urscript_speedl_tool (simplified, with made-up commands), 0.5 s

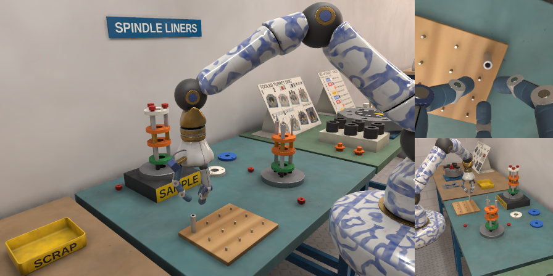R -39 360 691, 1 100 0, -53 1 85, 25, tips 0 -21 146, 18 10 147, -18 10 146. Base. Camera 1289, -1 29 96, 100 4 0

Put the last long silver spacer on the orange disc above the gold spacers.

speedl(in_tool([0.024, -0.005, 0.073, 0.00, -0.01, -0.07]), a=5)
rq_move(209)
set_thumb([0.000, 0.000, 0.000])
set_index([0.000, 0.000, 0.000])
set_middle([0.000, 0.000, 0.000])
set_base([0.000, 0.000, 0.000])
